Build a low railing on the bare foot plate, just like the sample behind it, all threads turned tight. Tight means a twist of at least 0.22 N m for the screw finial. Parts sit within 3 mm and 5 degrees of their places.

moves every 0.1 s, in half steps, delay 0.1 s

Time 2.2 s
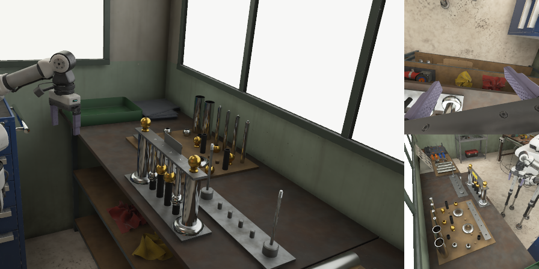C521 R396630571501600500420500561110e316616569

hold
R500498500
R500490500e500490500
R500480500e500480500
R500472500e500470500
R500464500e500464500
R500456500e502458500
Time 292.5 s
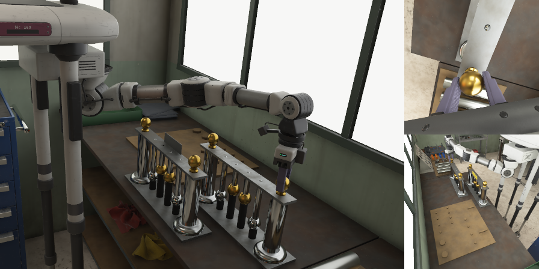C521 R568628492501600499551500586038e505583557

hold
R500498500502500500510
R500498500502500500509
hold
hold
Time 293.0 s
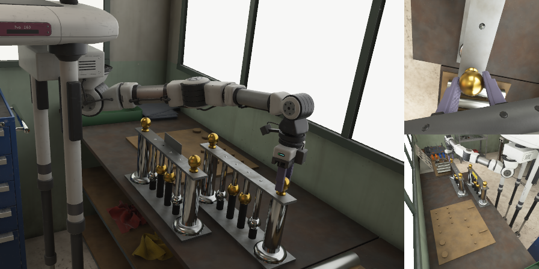C521 R568628492501600500555500583040e504583556

R500500500500492498500
R500500500500456498500
R500500502500418500500
R500500500500398500500
R500500500500392500500
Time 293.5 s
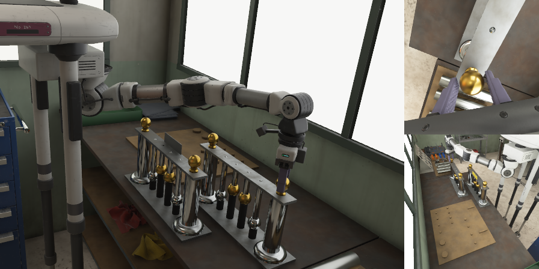C521 R568627492501600500527499596047e504583556

R500500500500392500500
R500500500498392500500
R500502500498392498500
R500502500500394500500
R500500500500394500500
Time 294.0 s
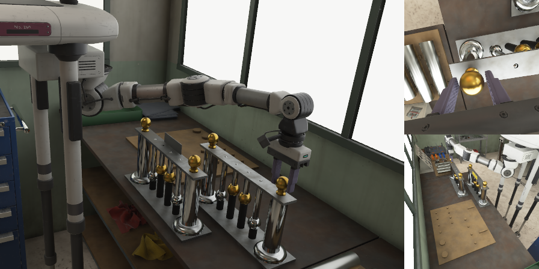C521 R568627492502600500435501576047e504582557

R500500500500392500500
R500500502500392500500
R500500500500392500500
R500500500500394498500
R498500500500394498500
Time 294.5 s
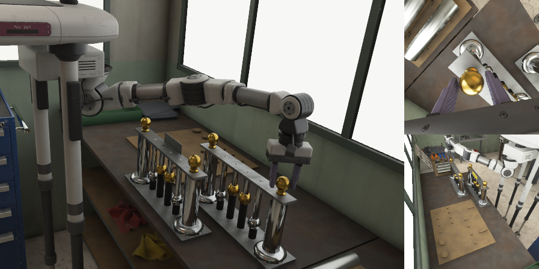C521 R568627493501600500401501488047e504581556

R500500500498392500500
R500500500498392500500
R502500500500392498500
R500500500500392498500
R500500500500394500500
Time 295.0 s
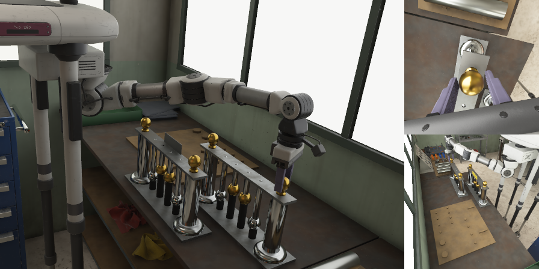C521 R568628493501600500454501411047e504580556

R500500500500394500500
R500500500500392500500
R500500500500392500500
R500502500500392500500
R498502500500394498500
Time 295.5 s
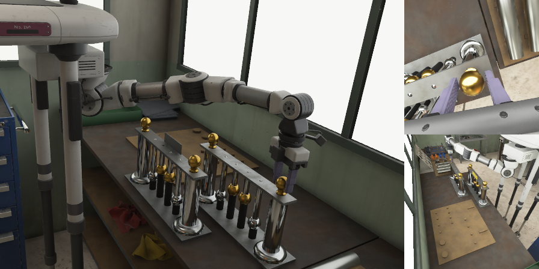C521 R568627493501600500549500413047e504579556

R500500500500394498500e496486501
R500498500498400500500
R500498500500436500500
R500502500500476500500
R500502500500496500500
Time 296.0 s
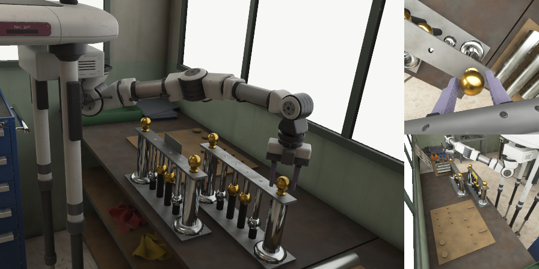C521 R568627493501600500598499479047e503577556

hold
R500500500500500500460
R500500500500500500460
R500500500500500500460
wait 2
R500500500500500500463
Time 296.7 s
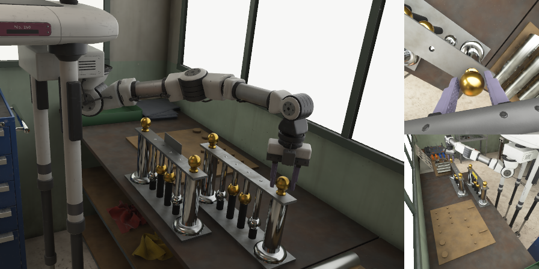C521 R568628493501600500598499482037e503577556

R498500500500508500500
R498500500500544500500
R498500500500584500500
R498500500500604500500
R498500500502608500500
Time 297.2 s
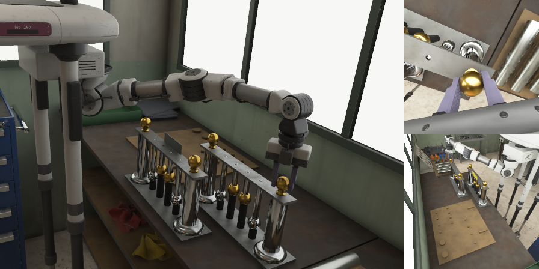C521 R568628493502600500588499453036e503578556

R498500500502610500500
R498500500500610502500
R498500500502608502500
R498500500502608502500
R498500500502608500500
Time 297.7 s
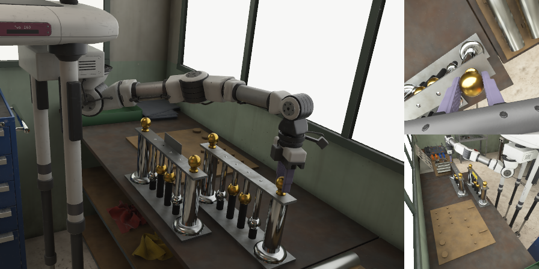C521 R568628492502600500510500401036e504579556

R498500500502608500500
R498498500502608502500
R498498500502608500500
R498498500502608500500
R498498500502608500500
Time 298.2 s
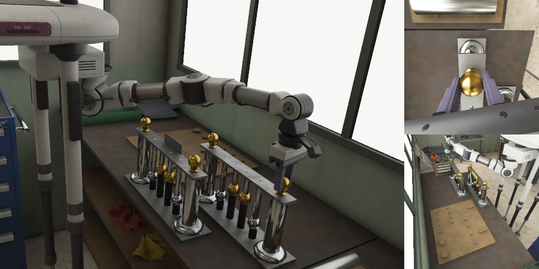C521 R568628492501600500423501437036e504581557

R500498500502608500500
R500498500502608500500
R500498500502606500500
R500498500500606500500
R500498500500608500500
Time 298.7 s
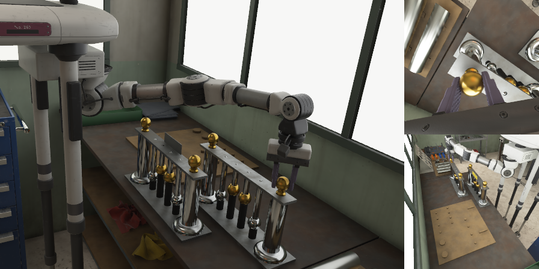C521 R568628492501600500404501529036e504582556

R500498500500608500500
R500498500500608500500
R500498500502608500500
R500498500502608500500
R500498500502608500500
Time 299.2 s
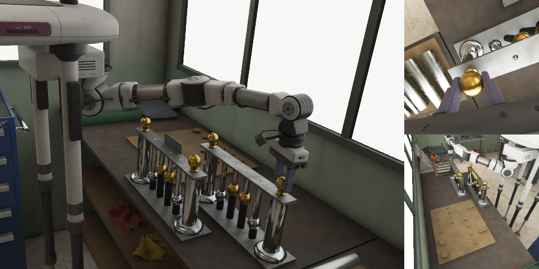C521 R568628492501600500471500596036e504583557

R500498500502606500500
R500498500502600500500
R500498500502564500500
R500498500502524500500
hold
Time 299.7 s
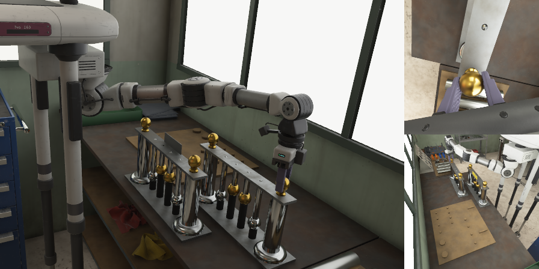C521 R568628492501600500553500585036e505583557

hold
R500498500502500500511
hold
hold
hold
R500500500500492500500
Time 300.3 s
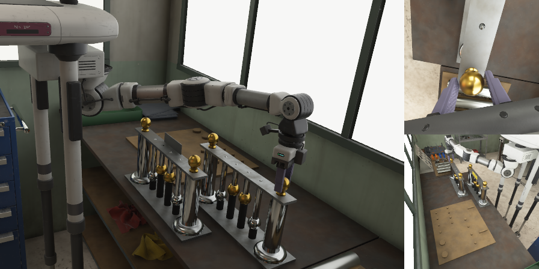C521 R568628492501600500555499583047e505583556

R500500500500456500500
R500500500500416500500
R500502500500396498500
R500502500500394498500
R500500500500394500500
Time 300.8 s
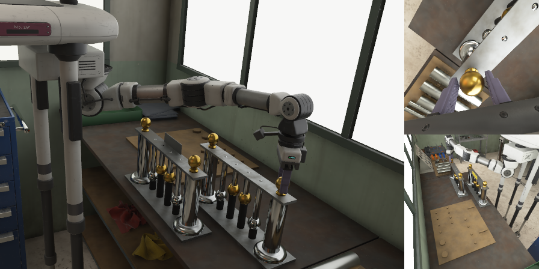C521 R568628492502600500498500600047e504583556

R500498500498392500500
R500500500498392500500
R500500500500392500500
R500500500500392500500
R500500500500394500500
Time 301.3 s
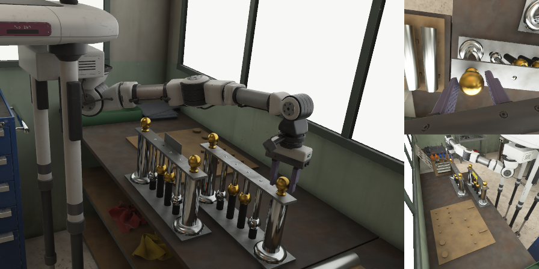C521 R568628492501600500416501554047e504582556

R500502502500394500500
R500500500500392500500
R500500500500392498500
R500500500500392498500
R500500500498392500500
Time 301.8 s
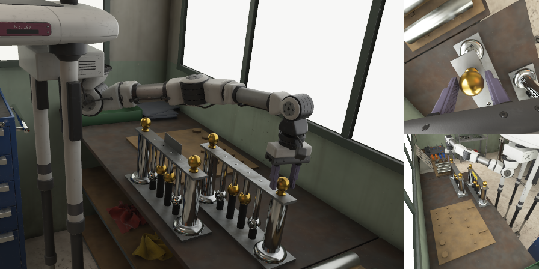C521 R568628492501600501408501460047e504581556

R500500500498394500500
R500500500500394498500
R500500500500392498500
R500500500500392500500
R500500500500392500500
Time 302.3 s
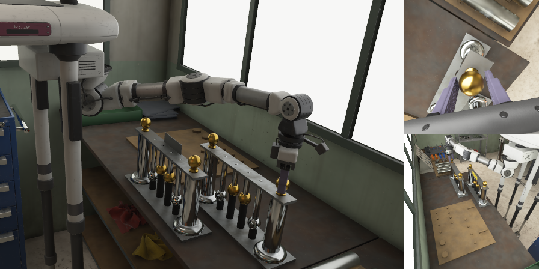C521 R568628492502600500482501402047e504580556

R500500500500394500500
R500500500500394500500
R500502500500392500500
R500502500500392498500
R500500500500392498500e496486501
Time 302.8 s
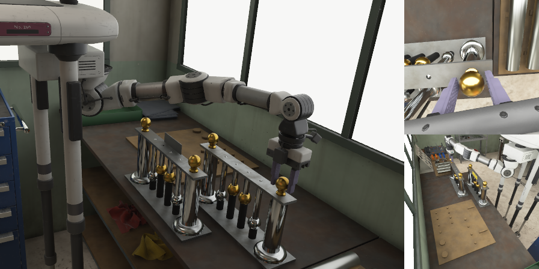C521 R568628492501600500572500431047e504580556

R500500500498392500500
R500498500498394500500
R500500500500400500500
R500500500500436500500
R498500498500476500500
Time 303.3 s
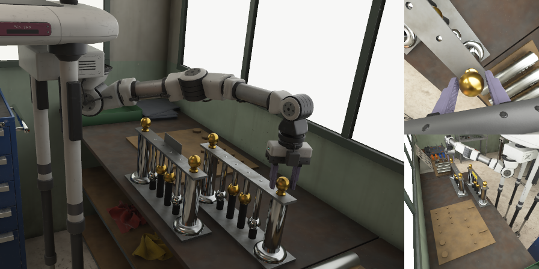C521 R568628492501600500599499516047e503577556

R500500500
hold
R500500500500500500460
R500500500500500500460
R500500500500500500460
hold
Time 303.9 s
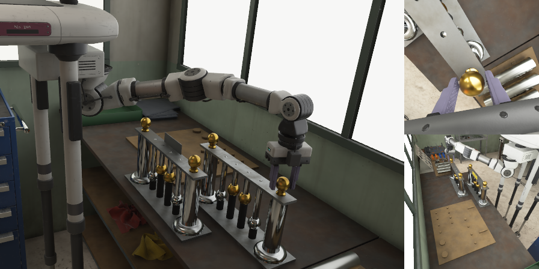C521 R568628492501600500598499520043e503577556

R500500500500500500463
hold
R500500500500508500500
R500500500500544500500
R500500500500584500500
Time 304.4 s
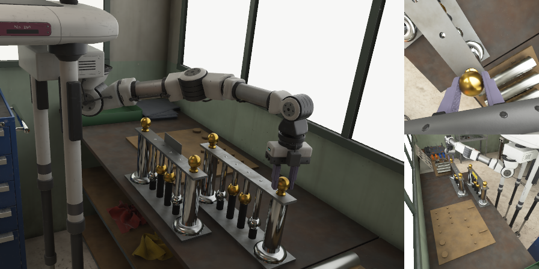C521 R568628492501600500599499515036e503577556

R500500500500604500500
R500500500502606500500
R500500500502608500500
R500500500500608500500
R500500500500608502500
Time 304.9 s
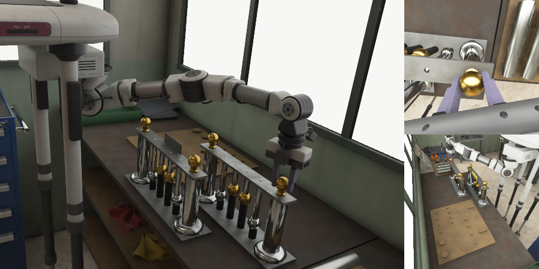C521 R568628492502600500570499429036e503578556

R500500500502608502500
R500500500502608502500
R500500500502606500500
R500500500502606500500
R500500500502608500500
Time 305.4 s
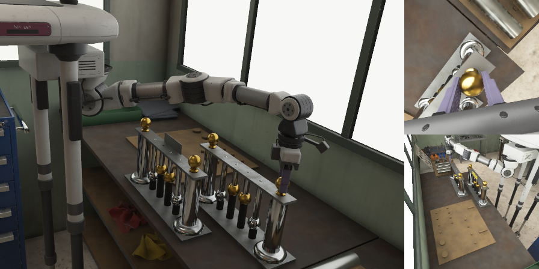C521 R568628492502600500480500402036e504580557

R500500500502608500500
R500500500502608500500
R500500500502608500500
R500500500502608500500
R500500500502606500500
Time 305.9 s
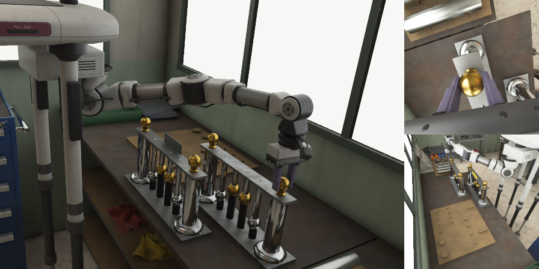C521 R568628492501600499407501462036e504581557

R500500500502606500500
R500500500502608500500
R500498500502608500500
R500498500502608500500
R500498500500608500500
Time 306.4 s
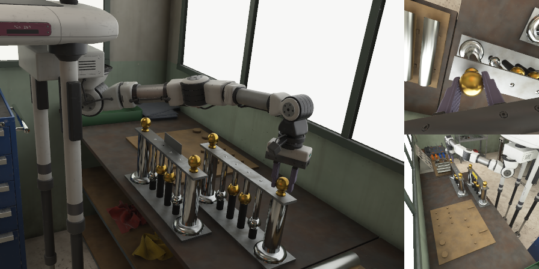C521 R568628492501600500417501556036e504582557

R500498500500608500500
R500498500500608500500
R500498500502608500500
R500498500502606500500
R500498500502606500500
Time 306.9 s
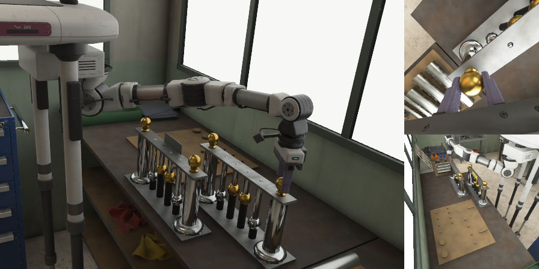C521 R568629492501600500500500600036e505583557

R500498500502600500500
R500498500502564500500
R500498500502526500500
hold
hold
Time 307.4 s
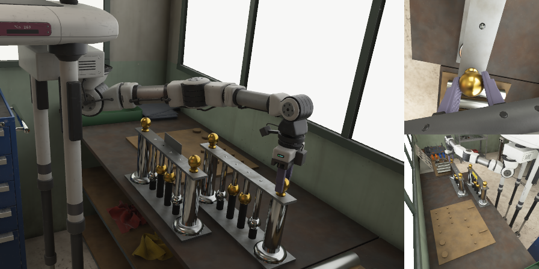C521 R568629492501600500556500583036e505584557

R500498500502498500511
hold
hold
hold
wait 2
R500502500500492500500
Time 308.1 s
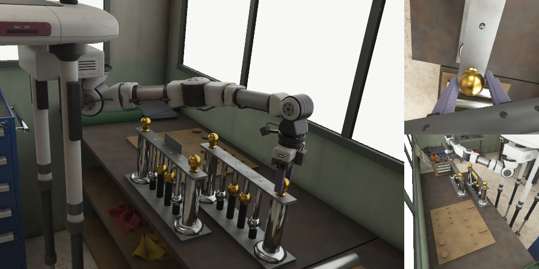C521 R568628492501600500555499584047e505583556

R500500500500456500500
R500500500500418500500
R500500500500398500500
R500500500500394498500
R500500500500392498500
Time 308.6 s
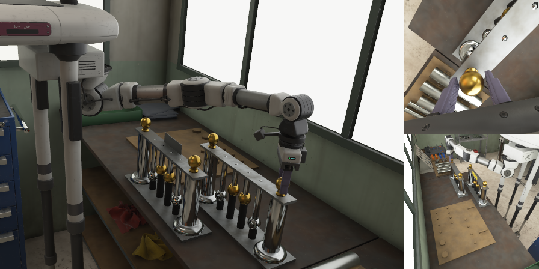C521 R568628492501600500499500600047e505583556

R500500500498392500500
R500500500498392500500
R500500500500392500500
R500500500500392500500
R500500500500394500500
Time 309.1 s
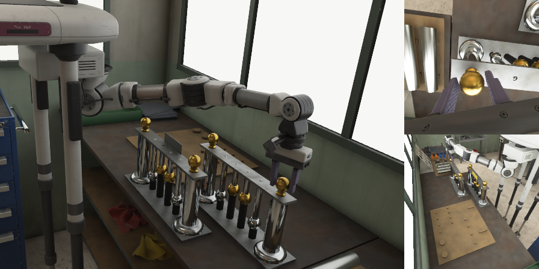C521 R568628492501600500416501554047e504583556

R500500500500394498500
R498500500500392498500
R500500500498392500500
R500502500498392500500
R500502500500392500500
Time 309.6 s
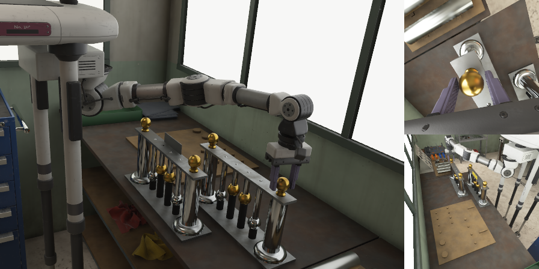C521 R568628492501600500408501460047e504582556

R500500500500394500500
R500500500500394498500
R500500500500392498500
R500500500500392500500
R500500500498394500500
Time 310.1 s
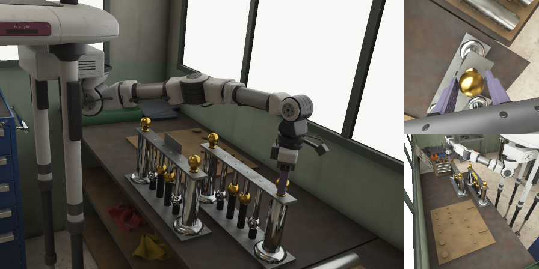C521 R568629492501600500482501402047e504581556

R500500500500394500500
R500500502500392500500
R500500500500392500500
R500500500500400498500e498488498
R500500500500436498500
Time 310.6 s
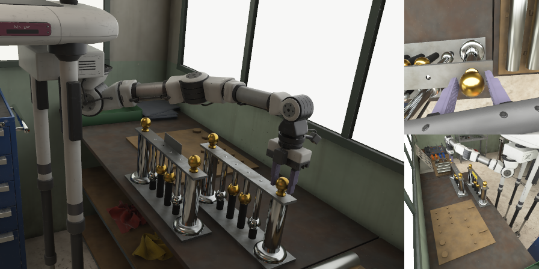C521 R568629492501600500572499430047e504580556

R500500500500476500500
hold
hold
R500500500500500500460
R500500500500500500460
R500500500500500500460
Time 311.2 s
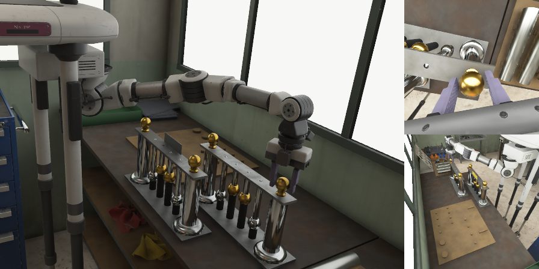C521 R568629492501600500584499445047e503579556

hold
R500500500500500500490
R500500500500500500490
R500500500500508500490
R500500500500546500500
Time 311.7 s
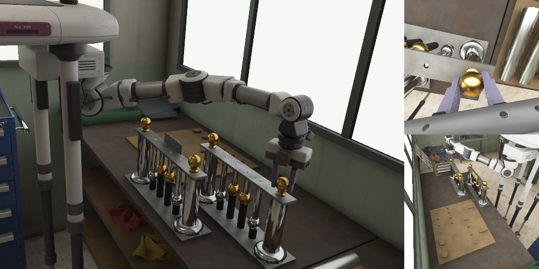C521 R568629492501600500583499445036e503579556

R500500500500588500500
R500500500500610500500
R500500500500612500500
R500500500500612500500
R500500500500614500500
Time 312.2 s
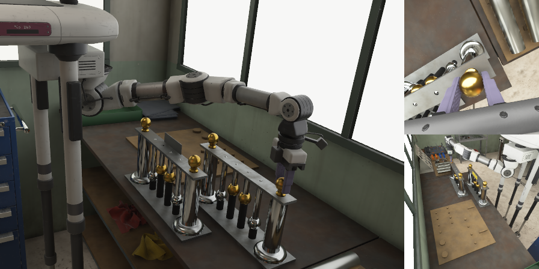C521 R568629492502600500515500401036e504580557

R500500500502614500500
R500500500502614500500
R500500500502614500500
R500498500502614500500
R500498500502614500500
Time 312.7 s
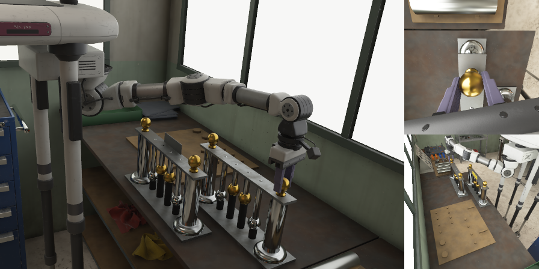C521 R568629492502600499422501437036e504581557

R500498500502614500500
R500498500502614500500
R500498500502612500500
R500498500502612500500
R500498500502610500500
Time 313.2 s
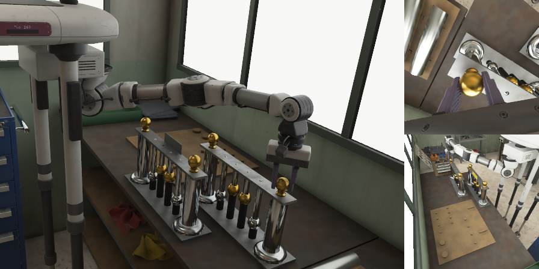C521 R568629492501600500406501534036e504582557

R500498500500596500500
R500498500500576500500
R500498500500556500500
R500498500500542500500
R500498500500524500500
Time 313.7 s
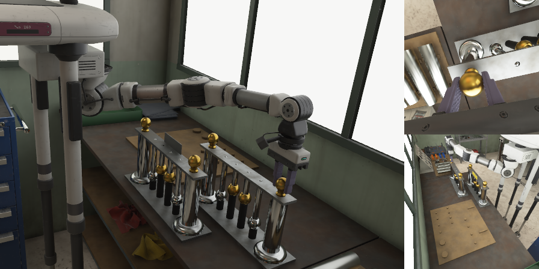C521 R568629492501600500449501586036e505583557

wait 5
R500496500
hold
hold
R500496500500522500500
R500496500502540500500
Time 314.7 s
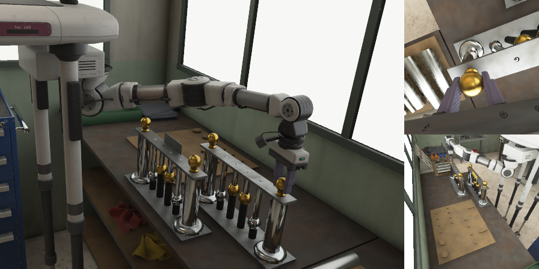C521 R568629492501600500459501591036e505583557

R500496500502532500500
hold
hold
hold
R500496500500524500500
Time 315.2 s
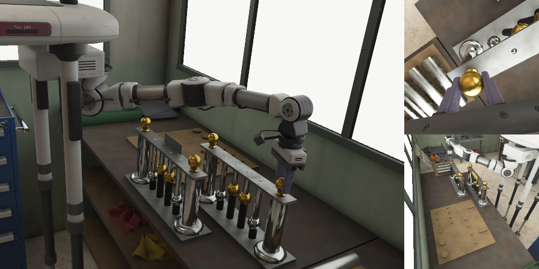C521 R568629492501600500476500597036e505583557

R500496500502542500500
R500496500502534500500
hold
hold
hold
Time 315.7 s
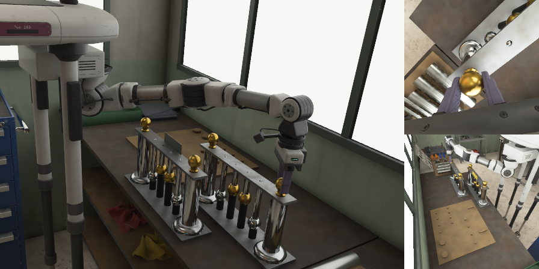C521 R568629492501600500495500600036e505583557

R500496500500504500534
hold
hold
hold
hold
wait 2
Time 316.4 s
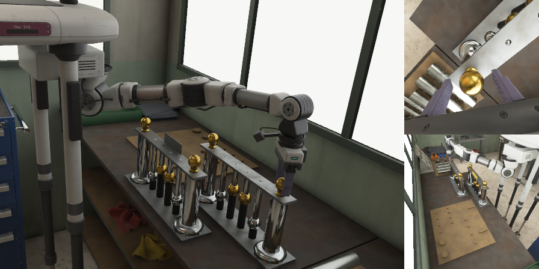C521 R568628492501600500497500600070e505583556

hold
R500484500
R500456500
R495432495
R485422491
R473428483
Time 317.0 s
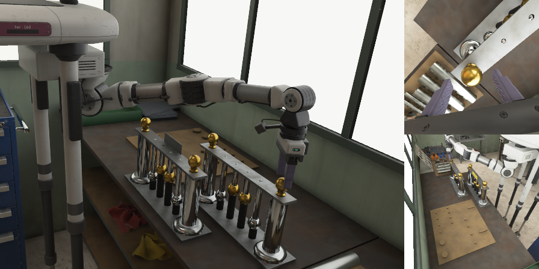C521 R568620492501600500497500600070e503579554

R460444474
R454464471
R458482474
R471492482
R485498491
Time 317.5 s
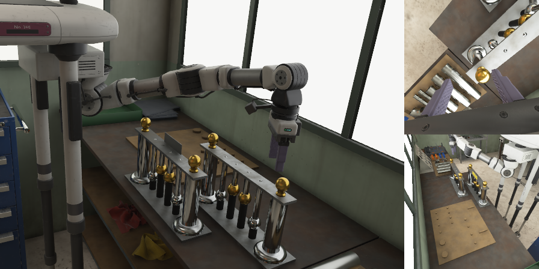C521 R558607486501600500497500600070e501573553

hold
hold
hold
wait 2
R500502500
hold
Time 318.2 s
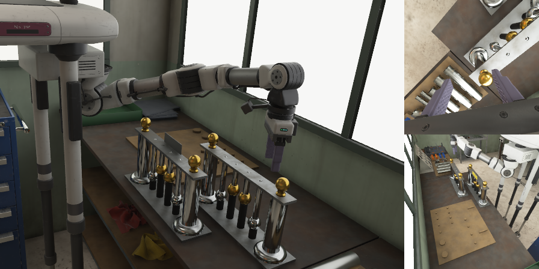C521 R556607485501600500497500600070e501572553

hold
hold
hold
hold
hold
